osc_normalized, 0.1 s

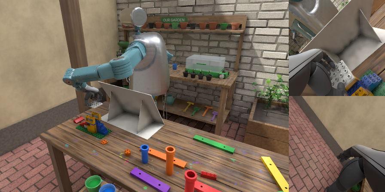R 99 -581 216, 1 -1 -100, 97 -26 1, 96, tips 15 -12 123, 21 106 124, 4 106 125. L 311 408 182, 0 0 -100, 56 83 0, 30, tips 16 -17 108, 16 -78 108, 6 -45 63. Base. Camera -29 1377 654, 4 -92 -40, -100 -4 -2

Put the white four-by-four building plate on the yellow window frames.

[0.000, 0.000, 0.000, 0.000, 0.000, 0.000, -1.00, 0.000, 0.000, 0.000, 0.000, 0.000, 0.000, 0.000, 0.000, 0.000, 0.029, -0.004, -0.086, 0.001, -0.001, 0.032, 0.70, 0.000, 0.000, 0.000, 0.000, 0.000, 0.000, 0.000, 0.000, 0.000, 0.000, 0.000, 0.000]
